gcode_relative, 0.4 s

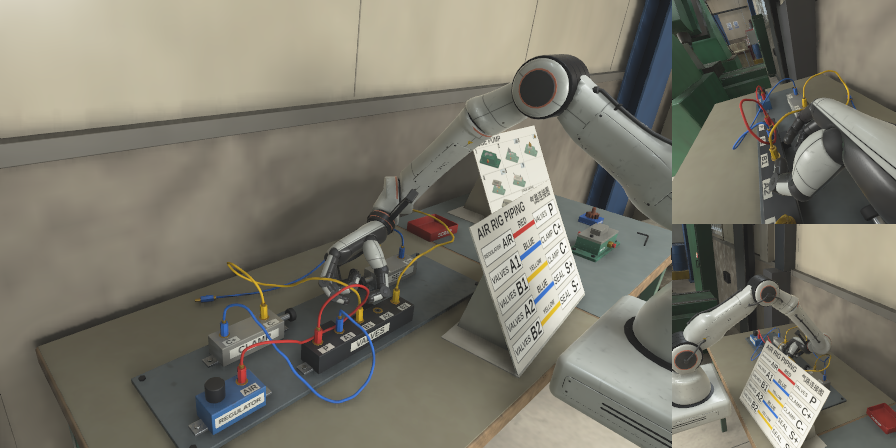R 557 232 73, -62 37 -69, 51 86 1, 17, tips 24 40 154, 24 94 156, 9 62 105, -14 57 94, -30 55 84. Base. Camera 2 839 627, 66 -63 -42, -67 -74 5

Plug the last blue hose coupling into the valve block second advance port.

G91 G1 X14.7 Y-22.0 Z59.1 A0.0 B0.0 C0.0 S16.6
